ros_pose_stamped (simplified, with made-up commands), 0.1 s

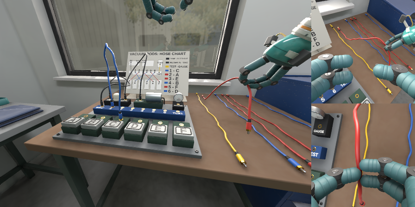R 546 -306 170, 46 24 -86, 6 -97 -24, 0, tips 0 -11 130, 12 4 131, -12 4 131. L 526 -58 358, 46 -71 -53, -78 -61 15, 25, tips 0 21 130, 12 -21 131, -12 -20 131. Base. Head 0 23. Camera 201 0 251, 92 0 -39, 0 -100 0
right_pose: {position: {x: 0.5461, y: -0.3060, z: 0.1705}, orientation: {x: -0.963, y: -0.001, z: -0.238, w: 0.124}}
right_gripper: {position: 0.0000}
right_thumb: {thumb_x: 0.0000, thumb_y: -0.0113, thumb_z: 0.1296}
right_index: {index_x: 0.0115, index_y: 0.0040, index_z: 0.1307}
right_middle: {middle_x: -0.0115, middle_y: 0.0036, middle_z: 0.1308}
left_pose: {position: {x: 0.5264, y: -0.0576, z: 0.3576}, orientation: {x: 0.803, y: -0.349, z: 0.401, w: 0.268}}
left_gripper: {position: 0.0247}
left_thumb: {thumb_x: 0.0000, thumb_y: 0.0213, thumb_z: 0.1298}
left_index: {index_x: 0.0115, index_y: -0.0206, index_z: 0.1306}
left_middle: {middle_x: -0.0115, middle_y: -0.0204, middle_z: 0.1307}
base: {forward: 0.0000, left: 0.0000, turn_left: 0.000}
head: {pan: 0.000, tilt: 0.402}

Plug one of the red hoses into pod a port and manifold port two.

right_pose: {position: {x: 0.5580, y: -0.3068, z: 0.1995}, orientation: {x: -0.947, y: -0.041, z: -0.294, w: 0.126}}
right_gripper: {position: 0.0004}
right_thumb: {thumb_x: 0.0000, thumb_y: -0.0047, thumb_z: 0.1258}
right_index: {index_x: 0.0115, index_y: -0.0014, index_z: 0.1281}
right_middle: {middle_x: -0.0115, middle_y: -0.0018, middle_z: 0.1281}
left_pose: {position: {x: 0.5294, y: -0.1106, z: 0.3500}, orientation: {x: 0.793, y: -0.348, z: 0.404, w: 0.295}}
left_gripper: {position: 0.0245}
left_thumb: {thumb_x: 0.0000, thumb_y: 0.0211, thumb_z: 0.1301}
left_index: {index_x: 0.0115, index_y: -0.0202, index_z: 0.1305}
left_middle: {middle_x: -0.0115, middle_y: -0.0200, middle_z: 0.1306}
